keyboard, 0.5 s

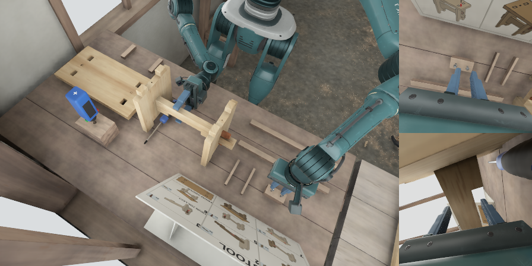R -31 650 402, -49 0 -87, 8 100 -5, 66. L 272 668 168, 0 100 -1, -86 0 51, 22. Base. Camera 750, 5 89 45, 100 -6 0

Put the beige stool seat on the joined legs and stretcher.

R> d17 w31 z34 L> a4 f16 w3 e1
